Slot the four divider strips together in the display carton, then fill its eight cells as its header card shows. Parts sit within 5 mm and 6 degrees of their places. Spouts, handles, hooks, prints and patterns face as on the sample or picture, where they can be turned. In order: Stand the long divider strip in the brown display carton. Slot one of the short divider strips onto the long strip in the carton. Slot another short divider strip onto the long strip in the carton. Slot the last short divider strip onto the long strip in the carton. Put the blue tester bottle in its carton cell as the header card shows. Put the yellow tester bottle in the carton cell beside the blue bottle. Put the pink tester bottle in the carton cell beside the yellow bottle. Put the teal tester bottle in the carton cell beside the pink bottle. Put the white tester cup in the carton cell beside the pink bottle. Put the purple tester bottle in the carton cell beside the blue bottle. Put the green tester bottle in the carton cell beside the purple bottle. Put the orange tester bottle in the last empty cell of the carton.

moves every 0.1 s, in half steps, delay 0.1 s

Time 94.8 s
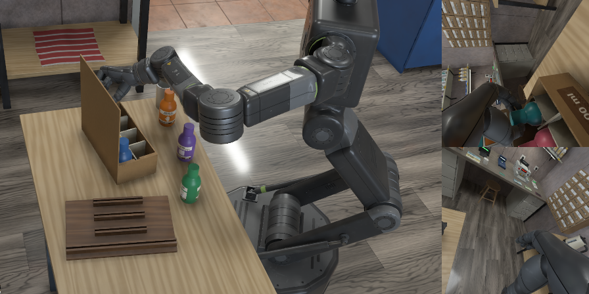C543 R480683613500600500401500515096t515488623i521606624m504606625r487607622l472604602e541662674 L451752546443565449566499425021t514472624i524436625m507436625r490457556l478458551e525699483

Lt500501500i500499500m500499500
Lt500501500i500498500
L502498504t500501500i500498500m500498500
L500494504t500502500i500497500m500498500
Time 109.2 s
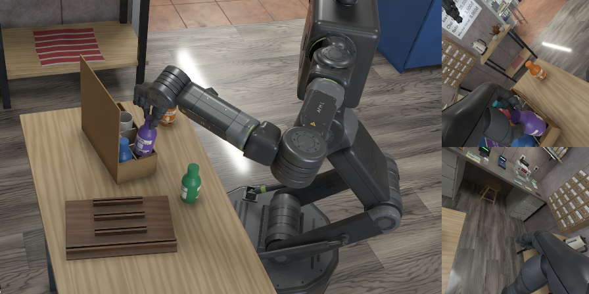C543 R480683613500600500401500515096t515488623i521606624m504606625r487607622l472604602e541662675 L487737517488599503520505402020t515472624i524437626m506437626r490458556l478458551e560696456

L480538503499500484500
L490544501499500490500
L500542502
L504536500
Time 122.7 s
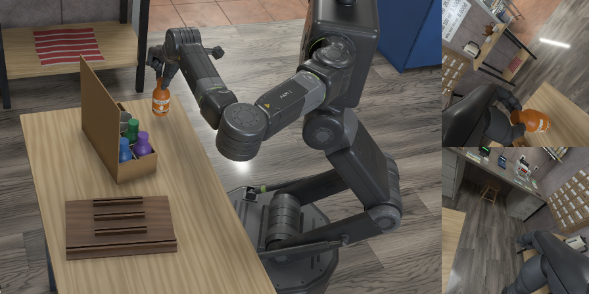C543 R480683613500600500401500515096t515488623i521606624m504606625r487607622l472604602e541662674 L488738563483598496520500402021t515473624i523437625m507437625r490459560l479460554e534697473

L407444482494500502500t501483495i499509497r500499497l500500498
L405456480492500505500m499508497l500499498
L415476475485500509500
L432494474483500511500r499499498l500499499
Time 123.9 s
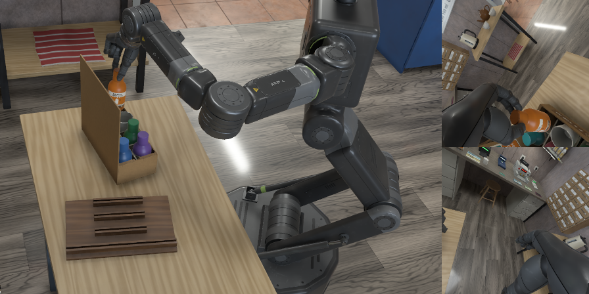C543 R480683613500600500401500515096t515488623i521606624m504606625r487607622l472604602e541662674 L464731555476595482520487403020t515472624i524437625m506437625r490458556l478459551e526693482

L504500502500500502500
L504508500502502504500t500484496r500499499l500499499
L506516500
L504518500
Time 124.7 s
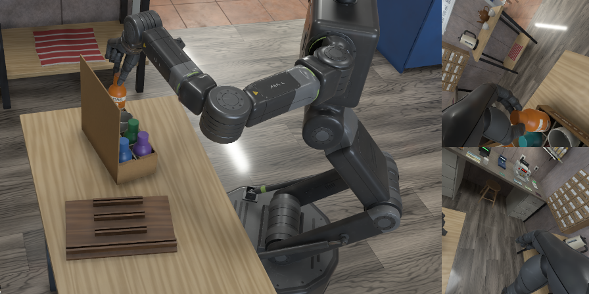C543 R480683613500600500401500515096t515488623i521606624m504606625r487607622l472604602e541662674 L464736556474595483519488403020t515472625i524437625m506437625r490457555l478458550e527695481

L495516486516498493500
L491526477521498491500
L491534479519500491500
L495542488512500495500
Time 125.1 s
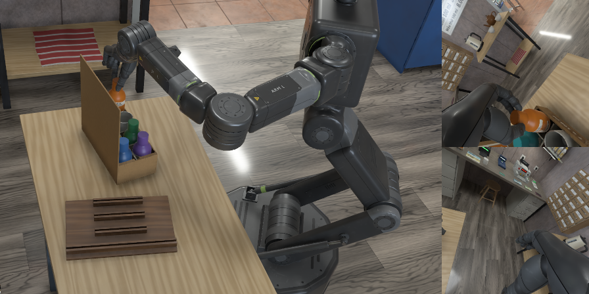C543 R480683613500600500401500515096t515488623i521606624m504606625r487607622l472604602e541662674 L463741553480598494520498402020t514472625i524437625m506437625r490457555l478458550e529700478

L498544496506500496500
L500542498
L502532500
L504522502
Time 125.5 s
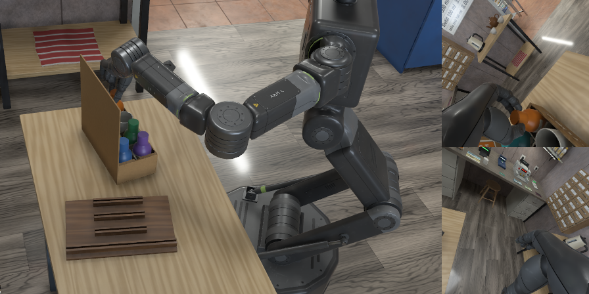C543 R480683613500600500401500515096t515488623i521606624m504606625r487607622l472604602e541662675 L462749553482598497520501402020t514472625i524437625m506437625r490457555l478458550e530704478

L504510502e500500500
Le498494500
hold
hold
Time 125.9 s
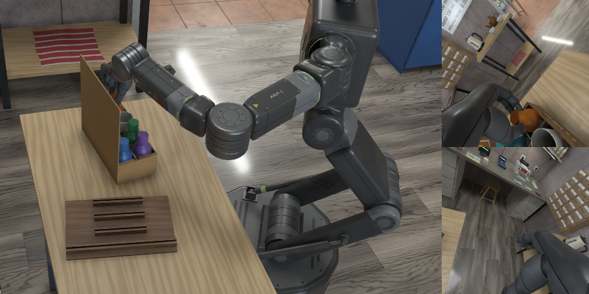C543 R480683613500600500401500515096t515488623i521606624m504606625r487607622l472604602e541662674 L462751553481598497520501402020t514472625i524438625m506437625r490457555l478458550e530703477

hold
Lt501488497i499506498m500506497
L502496500t500496499i500502499m500502499
Lt500501500i500499500m500499500
Lt500501500i500499500m500499500
Lt500502500i500498500m500498500
L502496502t500502500i500498500m500498500
L502488502t500505500i500494500m500494500r500501501l500501501
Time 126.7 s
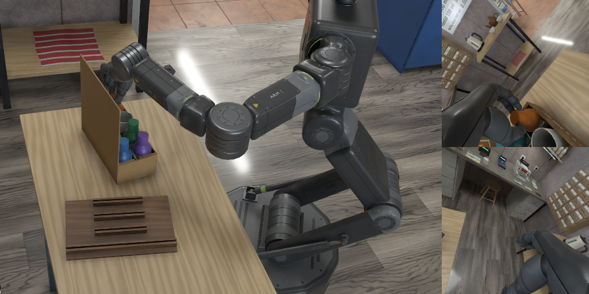C543 R480683613500600500401500515096t515488623i521606624m504606625r487607622l472604602e541662674 L462751552482598497520501402025t514475625i524435625m506434625r490457555l478458550e530703477

L504474502t501509500i500489500m500489500r500501502l501503503
L508458503t501513500i500485500m500485500r500501505l500501504
L514446501t501512500i500486500m500487500r500501504l501502504
L532438500r500501507l501501505
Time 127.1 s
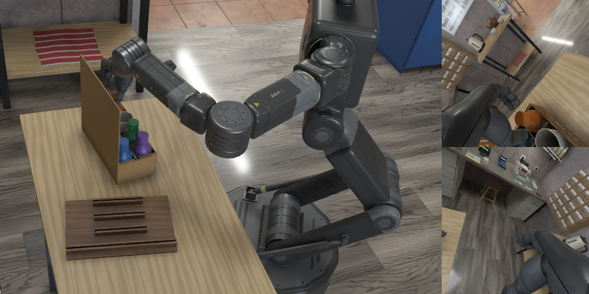C543 R480683613500600500401500515096t515488623i521606624m504606625r487607622l472604602e541662674 L463744552482598497520501402053t515487625i524420625m506419626r490459560l478460554e530701477

L554434499r500501505
L578436499m501499500r500501504l500500503
L590444500r500500502
L594456500l500500501e540478464
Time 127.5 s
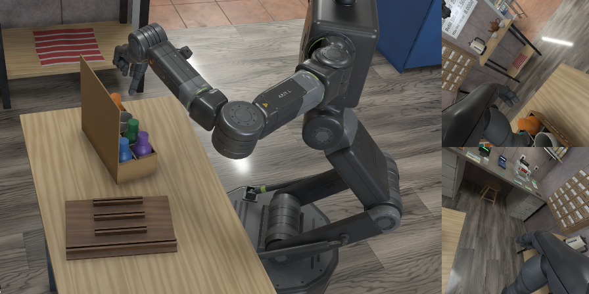C543 R480683613500600500401500515096t515488623i521606624m504606625r487607622l472604602e541662674 L476733552481598497520501402060t515491625i524416625m506416625r490460565l478461558e536697471

L586468499
L564478498
L544486501l500500501
L522492501
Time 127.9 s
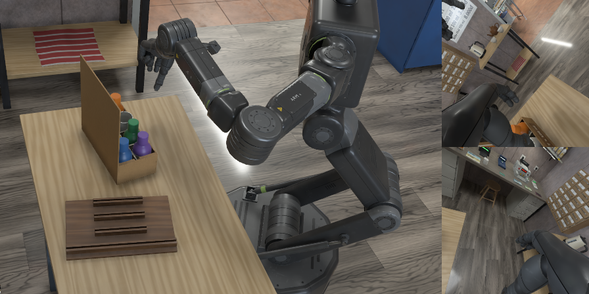C543 R480683613500600500401500515096t515488623i521606624m504606625r487607622l472604602e541662674 L489728551481598497520501402060t515491625i524416625m507416625r490460566l478461559e542695466

hold
hold
hold
hold
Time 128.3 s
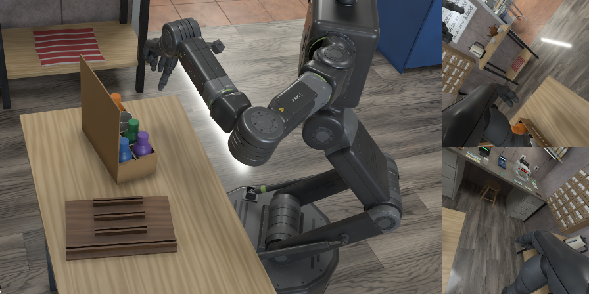C543 R480683613500600500401500515096t515488623i521606624m504606625r487607622l472604602e541662674 L490728551481598497520501402060t515491625i524416625m507416625r490460566l478461560e542695466

hold
hold
hold
hold
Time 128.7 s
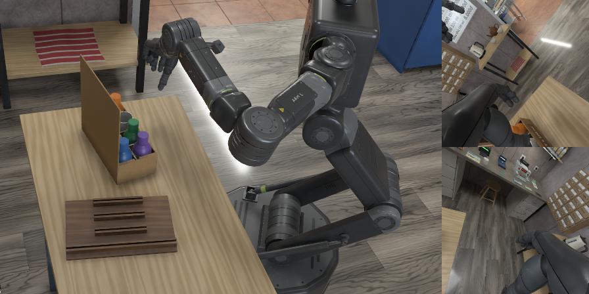C543 R480683613500600500401500515096t515488623i521606624m504606625r487607622l472604602e541662674 L490728551482598497520501402060t515491625i524416625m507416625r490460566l478461560e542695466

hold
hold
hold
hold
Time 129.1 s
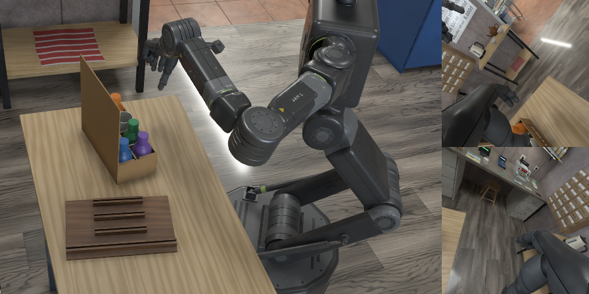C543 R480683613500600500401500515096t515488623i521606624m504606625r487607622l472604602e541662674 L490728551482598497520501402060t515491625i524416625m507416625r490460566l478461560e542695466

done
